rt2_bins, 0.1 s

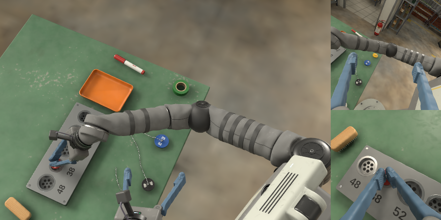R 670 186 59, 36 51 -78, 82 -57 0, 0. L 326 102 417, 36 -83 -44, -82 -50 27, 124. Camera 149 378 1475, 24 -37 -90, -76 -65 7

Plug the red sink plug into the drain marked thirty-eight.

0 128 128 127 128 128 128 254 128 128 128 128 128 128 0
